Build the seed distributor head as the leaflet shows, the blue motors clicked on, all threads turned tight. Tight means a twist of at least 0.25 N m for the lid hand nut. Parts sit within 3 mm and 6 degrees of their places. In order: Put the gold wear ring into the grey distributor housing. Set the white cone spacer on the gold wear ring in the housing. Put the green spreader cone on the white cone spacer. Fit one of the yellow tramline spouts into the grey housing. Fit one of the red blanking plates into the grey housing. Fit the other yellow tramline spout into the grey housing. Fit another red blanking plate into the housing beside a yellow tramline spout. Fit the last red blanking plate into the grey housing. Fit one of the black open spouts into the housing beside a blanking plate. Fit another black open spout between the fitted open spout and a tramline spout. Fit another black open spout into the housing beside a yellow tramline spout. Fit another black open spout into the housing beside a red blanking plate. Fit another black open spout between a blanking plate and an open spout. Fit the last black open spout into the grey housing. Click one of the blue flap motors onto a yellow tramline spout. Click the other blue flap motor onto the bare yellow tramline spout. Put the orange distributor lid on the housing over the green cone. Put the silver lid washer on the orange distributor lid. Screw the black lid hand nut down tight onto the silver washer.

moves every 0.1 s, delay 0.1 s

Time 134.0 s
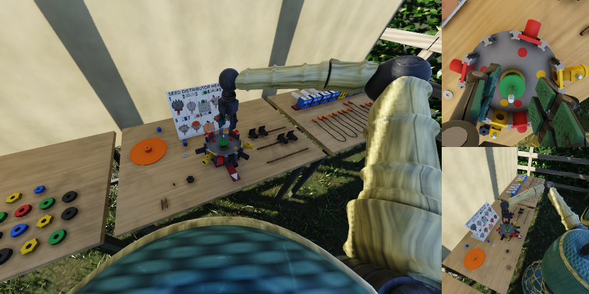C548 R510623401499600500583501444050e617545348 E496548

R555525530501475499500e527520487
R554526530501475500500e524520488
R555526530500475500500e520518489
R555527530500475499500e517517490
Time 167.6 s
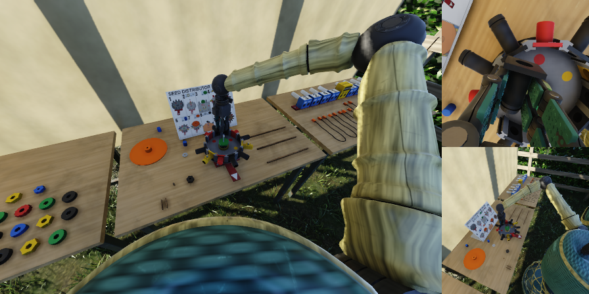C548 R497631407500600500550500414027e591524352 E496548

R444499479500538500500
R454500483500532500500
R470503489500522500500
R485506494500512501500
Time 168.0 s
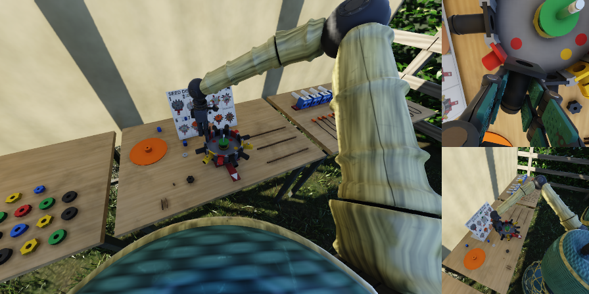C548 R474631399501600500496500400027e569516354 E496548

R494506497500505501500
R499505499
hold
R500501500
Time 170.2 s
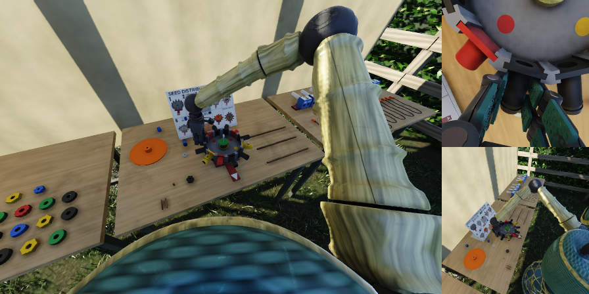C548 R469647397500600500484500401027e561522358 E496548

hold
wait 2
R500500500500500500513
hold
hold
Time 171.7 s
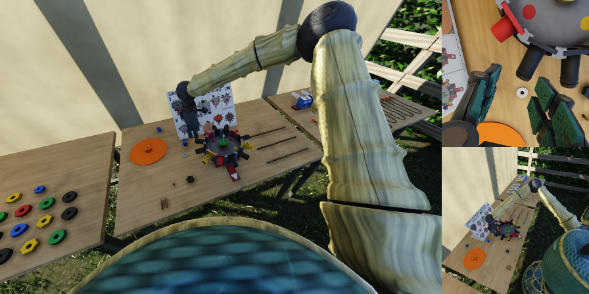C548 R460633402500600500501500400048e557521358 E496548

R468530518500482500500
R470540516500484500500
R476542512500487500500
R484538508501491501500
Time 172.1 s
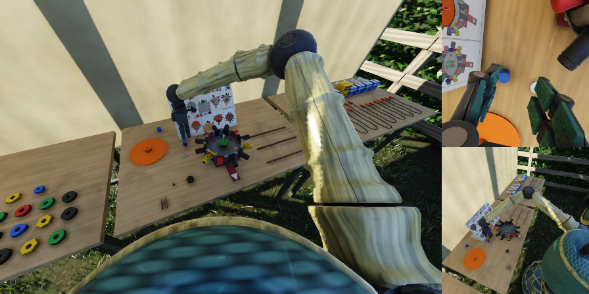C548 R447644410500600499527499404048e544535363 E496548

R491528505501495501500
R496515502
R499507500
hold
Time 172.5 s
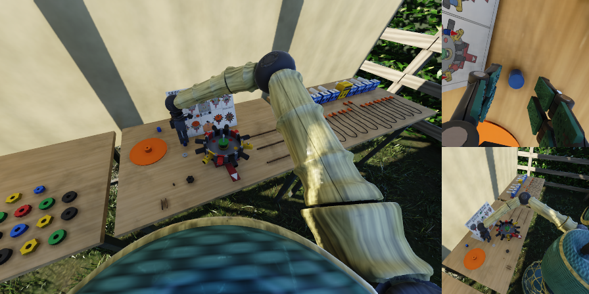C548 R442657412500600499536499407048e538545365 E496548

hold
hold
hold
R501503500
R501507499
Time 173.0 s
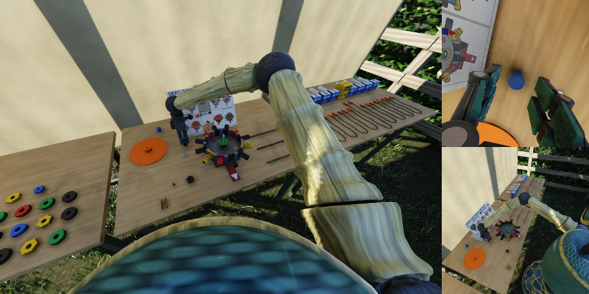C548 R442657412500600500535500407048e538545365 E496548

R501514499
R500518499
R500515500
R500509500
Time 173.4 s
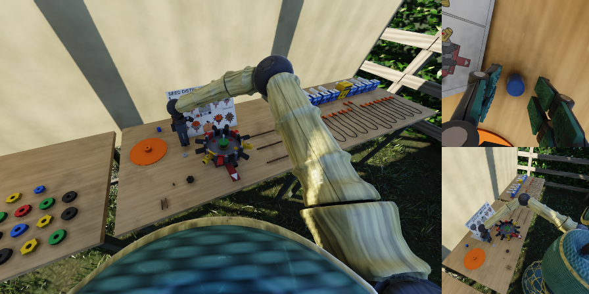C548 R442663412500600500536500407048e538548366 E496548

R500504500
hold
hold
R500500500500500500466
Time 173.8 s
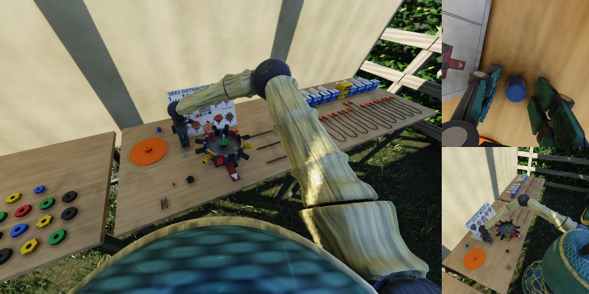C548 R442665412500600500535500407048e537550366 E496548

hold
hold
hold
hold
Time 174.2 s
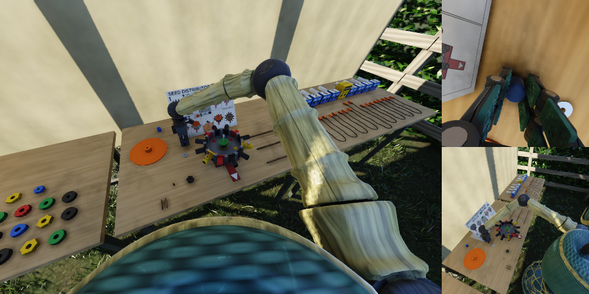C548 R442665412500600500535500407021e537550366 E496548

hold
R500496500
R501489499500500500490
R502475497
R505462494
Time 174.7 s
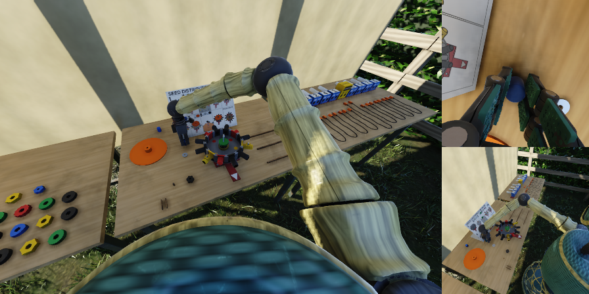C548 R443662412500600500535500407021e538549366 E496548

R512453485
R521449475
R531448464e541456487
R538449456499499499500
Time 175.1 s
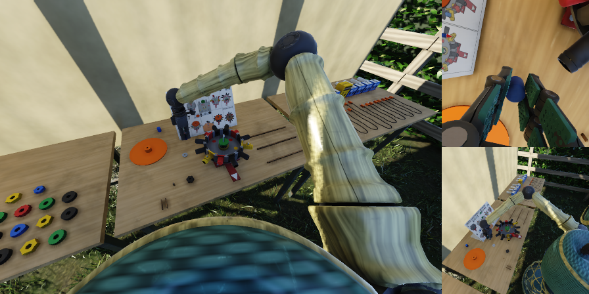C548 R449642404499600501535501406021e547534362 E496548

R542455452
R542465451499500499500
R542483451
R541500453
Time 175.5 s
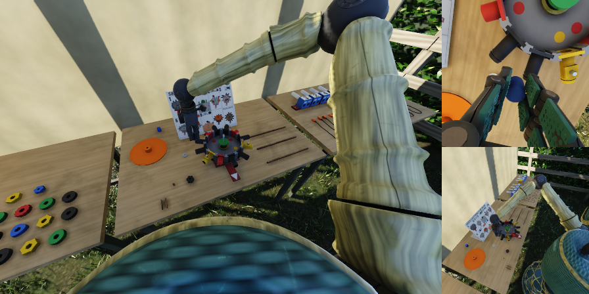C548 R467624383500600501536501407021e567514354 E496548

R535515460
R527523469e518502497
R516520481e510505501
R508512491e503503501
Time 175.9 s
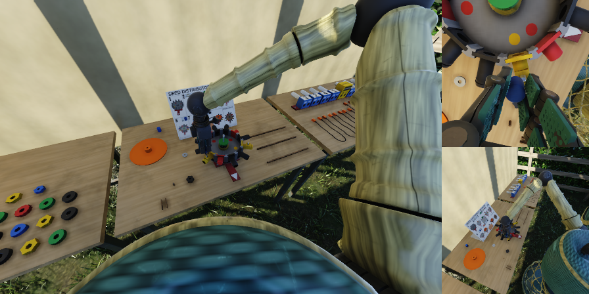C548 R480631367500600500536500407021e580510348 E496548

R503505496e500502501
Re500502501
hold
hold
R499500500
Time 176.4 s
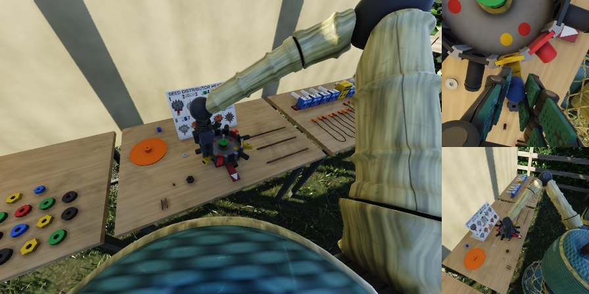C548 R481633366500600500536500407021e581511349 E496548

R498501500
R498502500
R499504500
R500505500
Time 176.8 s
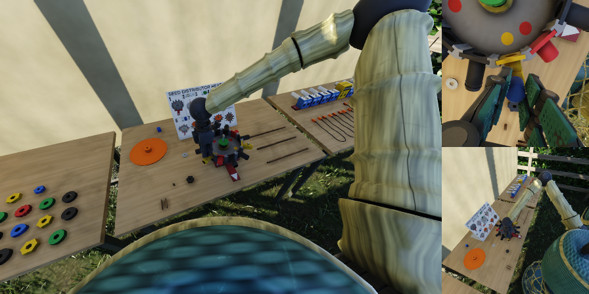C548 R481634366500600500536500407021e580511349 E496548

R500505500
R500504499
R499504499
R500505500
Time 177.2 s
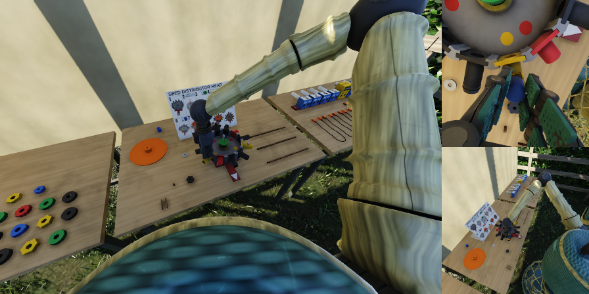C548 R481636366500600500536500407021e580512350 E496548

R500505500
R500505500
R500504500
R500507500
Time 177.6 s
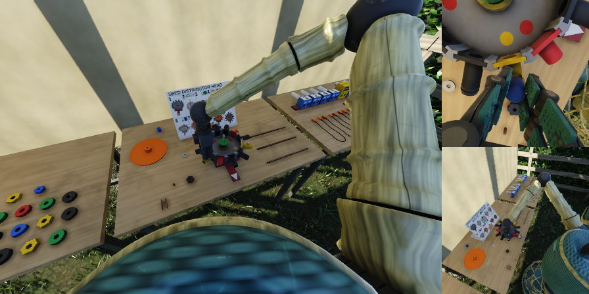C548 R481637366500600500536500407021e579513351 E496548

R500509500
R500510500
hold
hold
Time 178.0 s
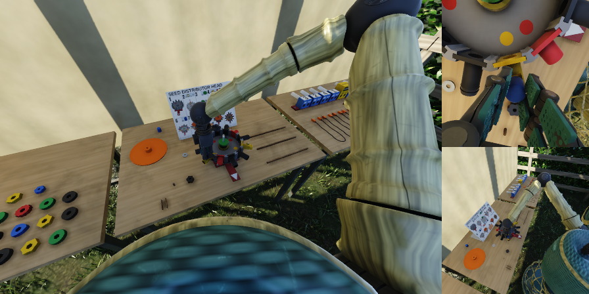C548 R481638366500600501536500407021e578513351 E496548

R500505500
R500501500499500500519
R500500500
hold
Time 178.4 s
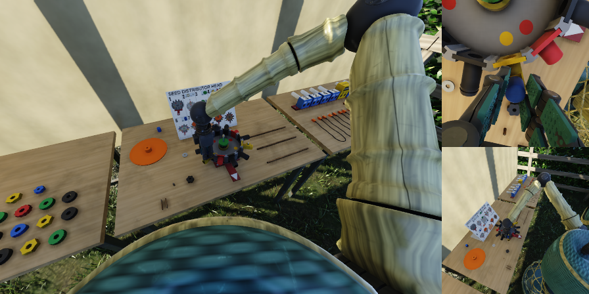C548 R481638366500600500536500407033e579513350 E496548

hold
R500498500
R500496500
R500492500
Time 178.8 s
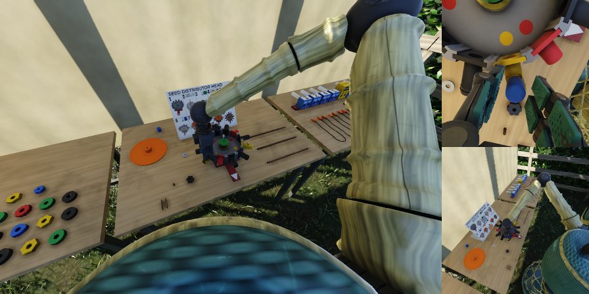C548 R481637366500600500536500407040e579513350 E496548

R500484500
R500477500
R500474500
R499475500
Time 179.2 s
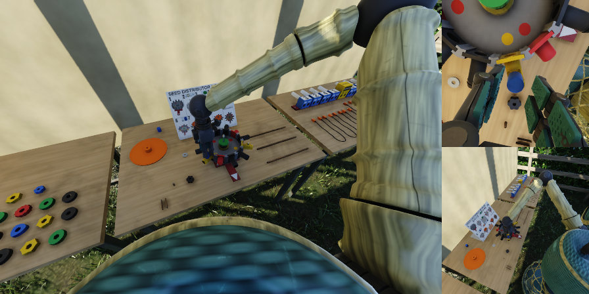C548 R481630366500600500536500407040e581510348 E496548

R500482500
R499489500
hold
R500499500
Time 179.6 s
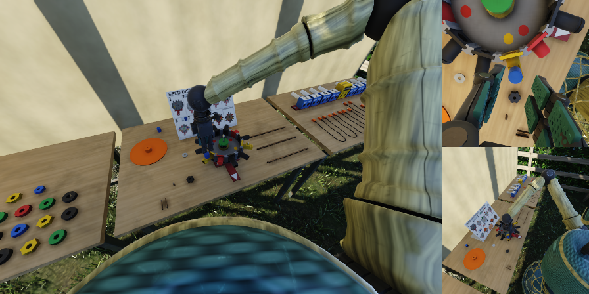C548 R481623366500600500536500407040e583506345 E496548

hold
hold
R499500499
B500500508
B501500523
